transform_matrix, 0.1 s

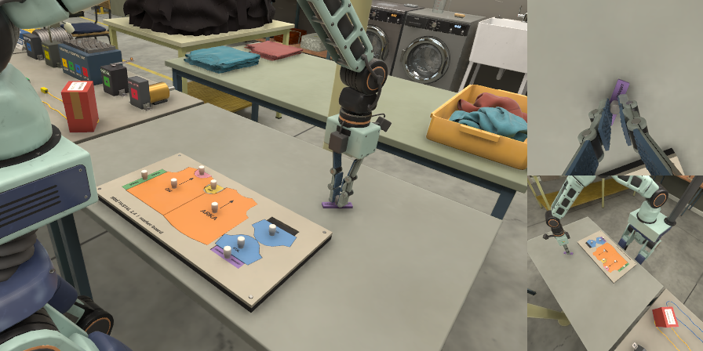R 578 -248 18, 0 0 -100, -17 -99 0, 12. Base. Camera -113 -548 498, 68 51 -52, 63 -77 7
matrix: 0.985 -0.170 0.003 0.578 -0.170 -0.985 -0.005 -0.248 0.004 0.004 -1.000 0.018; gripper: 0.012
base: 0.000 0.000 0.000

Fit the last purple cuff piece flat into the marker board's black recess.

matrix: 0.985 -0.170 0.004 0.578 -0.170 -0.985 -0.005 -0.248 0.004 0.004 -1.000 0.021; gripper: 0.000
